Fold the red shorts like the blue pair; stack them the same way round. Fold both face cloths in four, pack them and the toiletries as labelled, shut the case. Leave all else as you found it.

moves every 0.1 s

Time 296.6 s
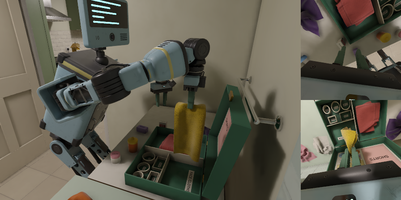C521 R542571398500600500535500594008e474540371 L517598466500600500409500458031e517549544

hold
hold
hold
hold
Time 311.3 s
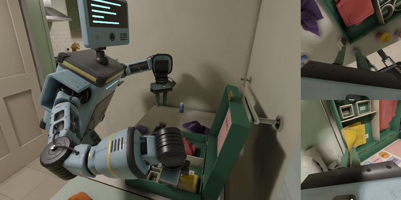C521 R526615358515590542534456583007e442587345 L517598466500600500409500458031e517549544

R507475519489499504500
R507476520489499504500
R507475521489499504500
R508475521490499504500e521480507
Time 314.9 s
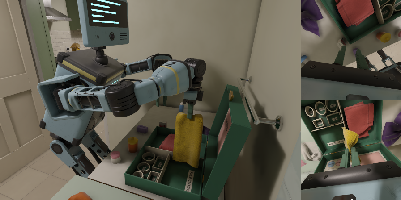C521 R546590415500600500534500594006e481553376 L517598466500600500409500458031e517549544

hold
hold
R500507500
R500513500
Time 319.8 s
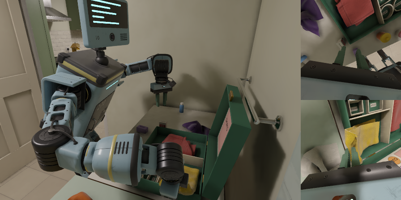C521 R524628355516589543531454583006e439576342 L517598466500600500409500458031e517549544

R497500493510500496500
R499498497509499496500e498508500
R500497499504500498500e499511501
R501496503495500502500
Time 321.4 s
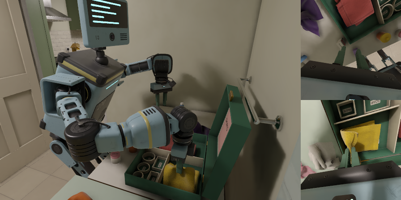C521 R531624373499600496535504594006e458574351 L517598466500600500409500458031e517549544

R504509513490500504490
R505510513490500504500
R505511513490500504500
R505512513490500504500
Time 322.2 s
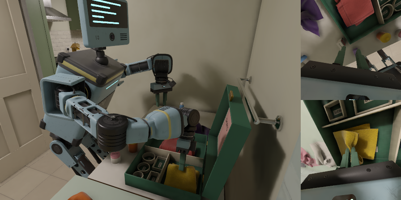C521 R535634385488593466533536587004e474577365 L517598466500600500409500458031e517549544

R504513511492499503500
R502506506496499502500
hold
hold
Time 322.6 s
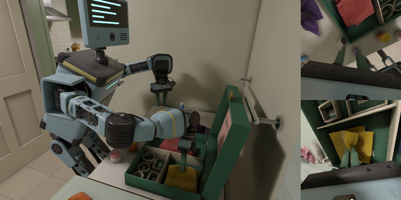C521 R536638388485590459531544584004e478579370 L517598466500600500409500458031e517549544

hold
R502503504497500501500e508496508
R504507509494501502500e513495516
R504509511492500503500e514497520
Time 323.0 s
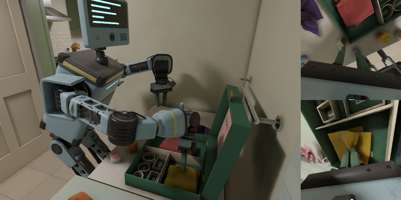C521 R537639390484588455530548582004e481578374 L517598466500600500409500458031e517550544

R504508510492500503500e514499521
R503509510493500503500e513499521
R503509510494500503500e512498521
R503505506496500501500e508498514
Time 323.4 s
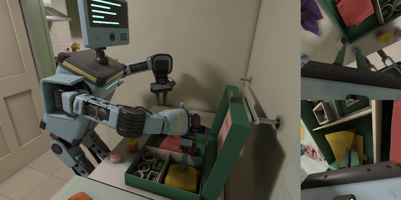C521 R539643394480582446528558577004e487577383 L517598466500600500409500458031e517549544

hold
hold
hold
hold
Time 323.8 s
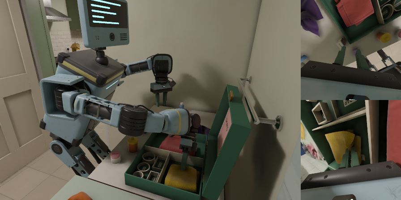C521 R539643395480581445528559576004e487577384 L517598466500600500409500458031e517549544

R500499501500500500514
R501496503500500500515
R503491507501500500500
R504486512503500499500e502489503
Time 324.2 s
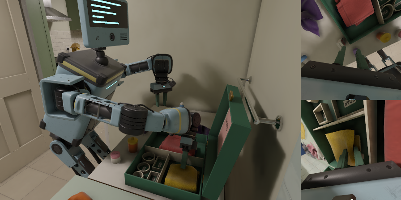C521 R540641396480581445528558576019e488576385 L517598466500600500409500458031e517549544

R505482513505500498500e503485502
R505479512505500498500e501483500
R502479507507500497500e497486492
R500480501511500496503e491488482
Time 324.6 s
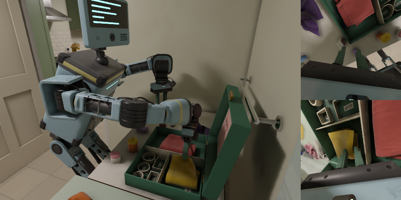C521 R541633401483586452530550581019e488569384 L517598467500600500409500458031e517550544

R498480496513500496500e486488476
R497481494512500496500
R497481493512500495500
R496482492512501495503
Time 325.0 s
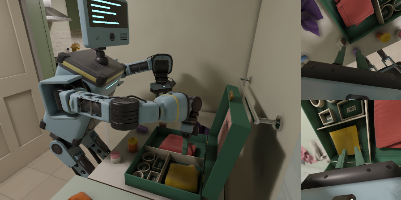C521 R540624399489595470532532589022e481565373 L517598466500600500409500458031e517549544

R495484488510504496500
R494485484508507496500
R492486480508508496500
R490486475508508496503
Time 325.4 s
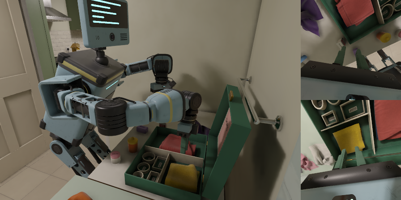C521 R538618392494598484542517589025e473563363 L517598467500600500409500458031e517549544

R488487471508509496500
R487488467507509496500
R485489464507508497500
R486490464507508497500
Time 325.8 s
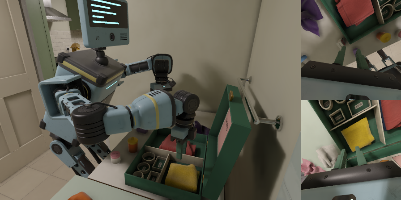C521 R532612378498600496554504584028e460563353 L517598466500600500409500458031e517549544

R491495477504505498500
R497499492501502499503
R500500501500500500500
hold
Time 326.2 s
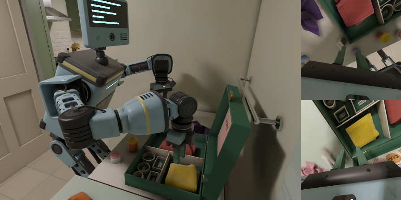C521 R530611372500600500558500582031e455563349 L517598467500600500409500458031e517549544

R500500500
hold
hold
hold
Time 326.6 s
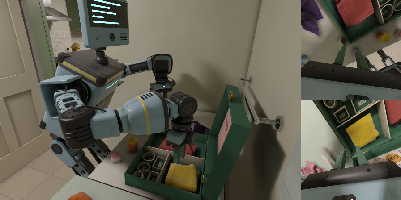C521 R530611372500600500558500582031e455563349 L517598466500600500409500458031e517549544

R497500494500506500500
R494500489500513500497
R493501486500516500500
R493501487500515500500
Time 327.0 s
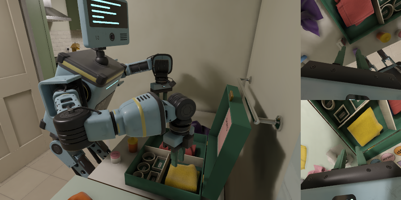C521 R527611367500600500572500570028e453564348 L517598466500600500409500458031e517549544

R494502487500515500500
R494502488500515500500
R495502488500515500500
R495502488500515500500e494498497
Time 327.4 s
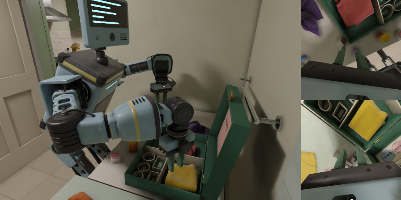C521 R525612362500600500586500552028e449564346 L517598466500600500409500458031e517549544

R495502488500515500500e493496497
R495502489500515500500e493499497
R496503489500515500500
R496504490500515500500
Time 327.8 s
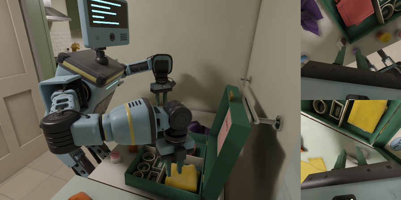C521 R523613357500600500595500530028e446564345 L517598466500600500409500458031e517550544

R497504490500516500500
R497506490500516500500
R497509490500516500500
R497511491501516500500
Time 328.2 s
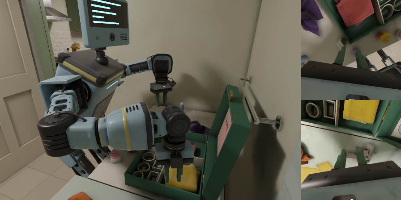C521 R522616352500600500600500506028e444565344 L517598466500600500409500458031e517549544

R497514491501516500500
R498515491500515500500
R498517491500515501500
R498518491500516500500
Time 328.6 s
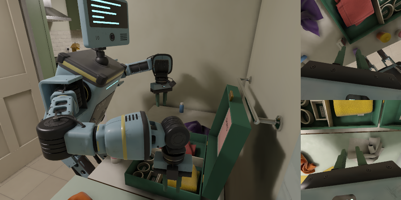C521 R521623348500600500598500482028e443568343 L517598467500600500409500458031e517549544

R498519492500516500500
R499519493500515500500
R500512496500509500500
hold
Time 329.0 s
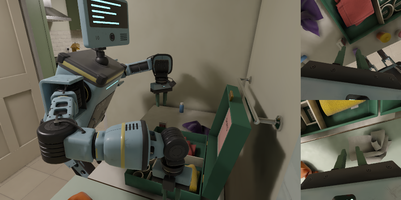C521 R520630346500600500594500465028e442570343 L517598466500600500409500458031e517549544

hold
hold
hold
L512504513498494498500
L524508525497488495500
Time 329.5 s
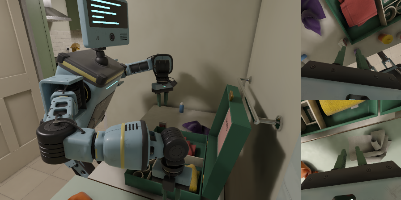C521 R520630346500600500594500466028e442570343 L521599470502600498412501452031e517550546

L528510530496487494500
L527511528496487494500
L525513525496486495500
L524514524496486495500
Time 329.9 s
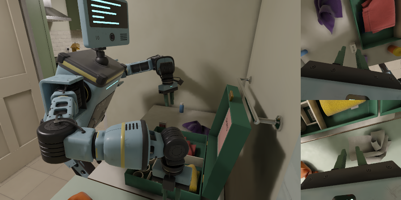C521 R520629346500600500594500466028e442570343 L532605482512599493424505435031e516553561

L523515522496486494500
R500500500 L522516520496487494500e496506520
Re500497500 L520516517496487494500
L518516515496487494500
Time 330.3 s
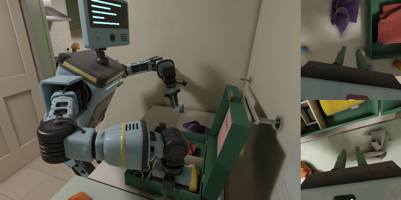C521 R520629346500600500594500466028e442570343 L542611490522597491439506421031e514556570

L517518513496489495500
L516522512496491496500
L515522510496492495500
L514524510495492495500
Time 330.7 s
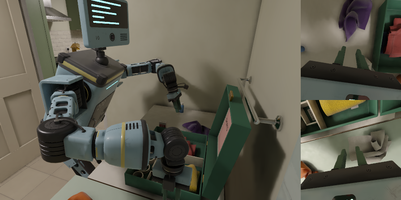C521 R520629346500600500594500466028e442569343 L549621495530595489452505413031e513562576

L512526509495492496500
L512528508495492496500
L511529505495492495500
L509528504496492496500
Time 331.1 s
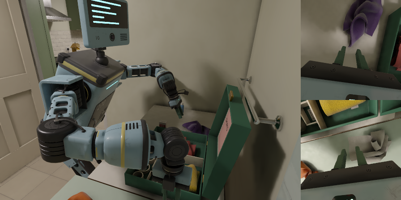C521 R520629346500600500594500466028e442569343 L553633498538591486463501407031e512570580

L505517502498495497500
hold
hold
L502506498
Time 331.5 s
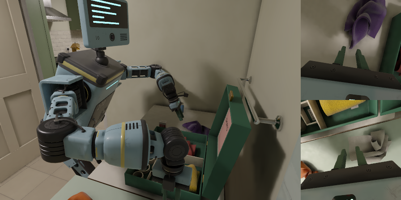C521 R520629346500600500594500466028e442569343 L554636499540590486466501406031e512573580

L505512497
L506514497e502504495
L506513498499500500497e501503497
L505513498
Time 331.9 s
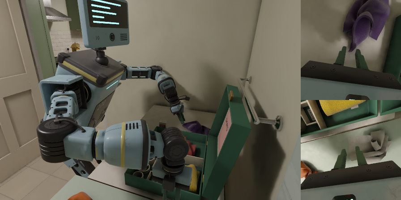C521 R520629346500600500594500466028e442569343 L557642498540590485466500406028e513575578

L505514498
L505514497
L505513497
L503508499
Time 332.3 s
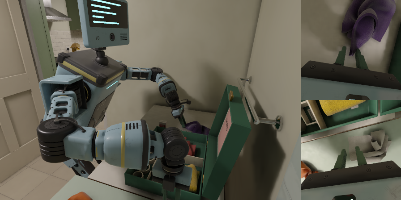C521 R520629346500600500594500466028e442569343 L559648497540591485466500406028e513578576

hold
L500500500
hold
L500500499501500500491
hold
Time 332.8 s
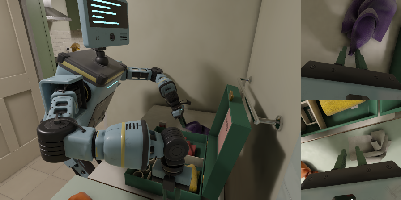C521 R520629346500600500594500466028e442569343 L559649497540591486466500406019e513578575

L500500500500500500500
hold
hold
L500499500500500500491
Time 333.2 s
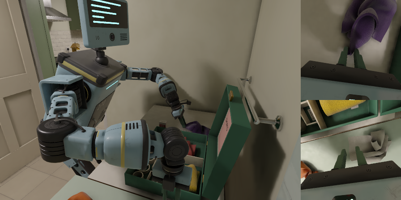C521 R520629346500600500594500466028e442569343 L559649497540591486466500406019e513578575

hold
L500500500500500500497
L500500500500500500495
hold
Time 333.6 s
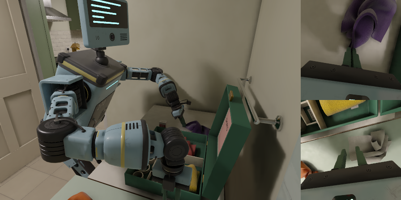C521 R520629346500600500594500466028e442569343 L559648497540591486466500406003e513578575

L500500500
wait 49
R500477506 L498495500500500501500
R500456513 L495491501500500502500
R500455518 L494489502501500502500
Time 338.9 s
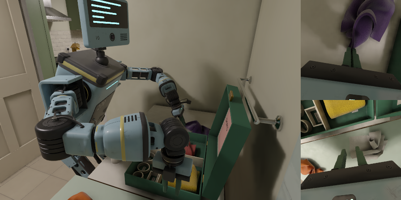C521 R520620348500600500594500466028e442566343 L558646497539591486466500406003e513577576

R501466522 L493490502501500502500
R504477526 L493491501501500502500
R506487531 L492492502501500503500
R508491538 L491493502502501505500
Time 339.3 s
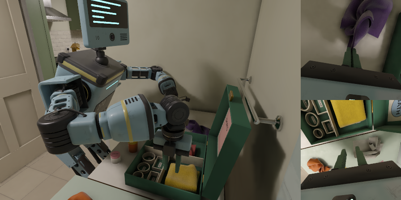C521 R522609360500600500594500466028e445563345 L555642497535593487466500406003e513575577

R510492543 L490493502502501506500
R512493548e524493512 L489493502503501506500
R514494551e527491515 L487494503503501507500e501491499
R515495552 L486494503503502507500
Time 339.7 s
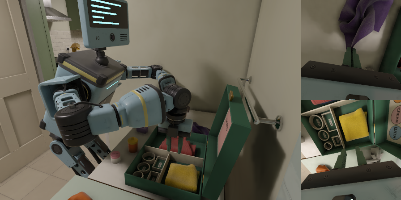C521 R527606380500600500594500465028e455561350 L550639498526596490464500407003e513572576

R515496552 L486494503503502507500
R516498551 L485495503502501507500
R517499549 L484495503502501507500
R517500547 L484496504503501507500
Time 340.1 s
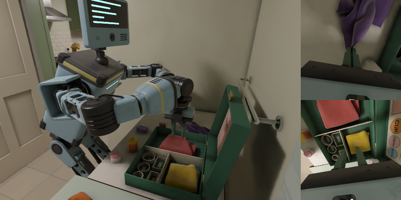C521 R533604403500600500594500465028e469559360 L543637500516598493462500408003e513570577

R517501545500501500500 L483496504503501507500
R517502544e527495531 L481496504503501507500
R518503546 L481496504503502506500
R518504546500501500500 L480497505503502506500
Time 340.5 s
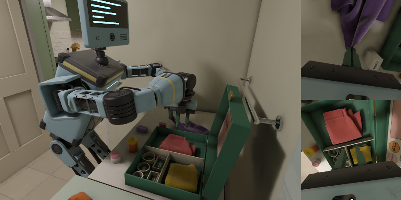C521 R541605423500600500594500465028e481558374 L535635501506600498460500408003e513569577

R517505545 L481498504502501506500
R517505542 L489498503501500504500
R516506541501501499500 L496499501501500502500
R515507538
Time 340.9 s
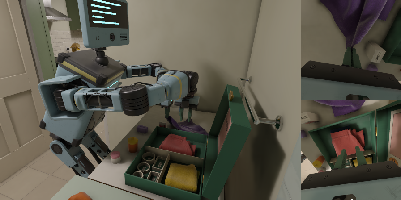C521 R548608443500600500593500463028e490559390 L530634503500600500459500409003e513569577

R513507535500501500500
R512508532500501500500
R512510529500502500500
R512513526
